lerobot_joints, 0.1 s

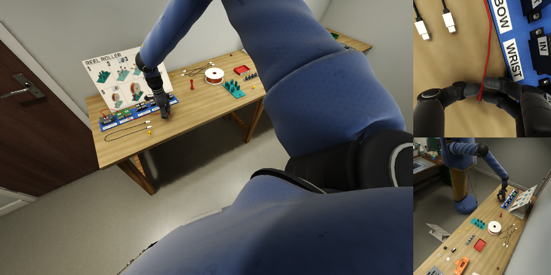R joints 109 16 -145 91 -42 16 -173, 832 -162 852, 1 -4 -100, 92 -40 2, 5, tips 0 -16 158, 15 12 160, -15 12 160. Torso joints 755. Base. Camera 121 -41 1560, 50 -29 -82, -50 -87 0
{"j1.pos": 109.0, "j2.pos": 15.7, "j3.pos": -145.1, "j4.pos": 91.2, "j5.pos": -42.1, "j6.pos": 16.1, "j7.pos": -173.0, "grip.pos": 3, "thumb_x.pos": 0.0, "thumb_y.pos": -15.7, "thumb_z.pos": 158.1, "index_x.pos": 15.2, "index_y.pos": 11.6, "index_z.pos": 159.6, "middle_x.pos": -15.2, "middle_y.pos": 11.8, "middle_z.pos": 160.1, "t1.pos": 755.3, "forward.pos": 0.0, "left.pos": 0.0, "turn_left.pos": 0.0}

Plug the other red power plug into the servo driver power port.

{"j1.pos": 108.9, "j2.pos": 15.6, "j3.pos": -145.2, "j4.pos": 91.1, "j5.pos": -42.2, "j6.pos": 16.0, "j7.pos": -173.0, "grip.pos": 0, "thumb_x.pos": 0.0, "thumb_y.pos": -14.2, "thumb_z.pos": 158.6, "index_x.pos": 15.2, "index_y.pos": 7.7, "index_z.pos": 160.1, "middle_x.pos": -15.2, "middle_y.pos": 9.4, "middle_z.pos": 159.6, "t1.pos": 755.1, "forward.pos": 0.0, "left.pos": 0.0, "turn_left.pos": 0.0}
